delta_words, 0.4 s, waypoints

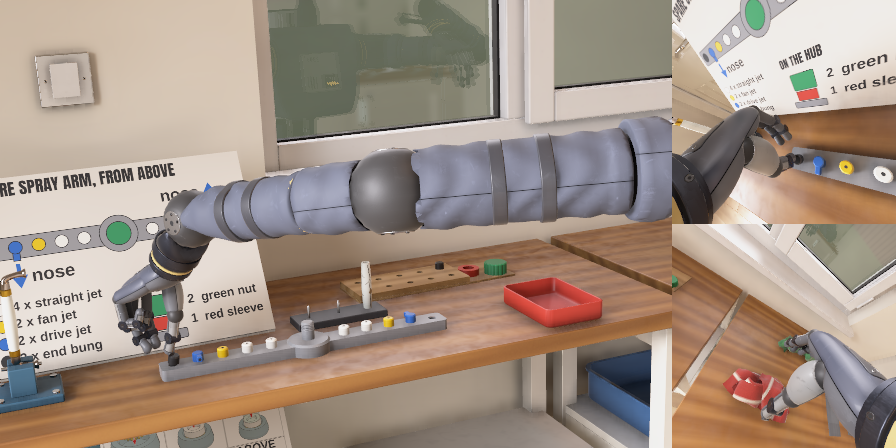R 665 262 1503, -1 100 0, -18 0 98, 96, tips 15 -12 123, 21 106 124, 4 106 125, -13 107 122, -28 104 102. L -273 468 1234, 1 100 1, 81 0 -58, 20, tips 15 -30 124, 23 -65 125, 6 -65 125, -10 -40 66, -22 -38 59. Base. Camera 1314, -1 24 97, 100 6 0

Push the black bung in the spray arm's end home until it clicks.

R left 1 down 1 tipaway 0 L right 3 down 8 near 5 tipnear 1 open 12t501512502i500500500m500500500r500500500l501500499 B500500500
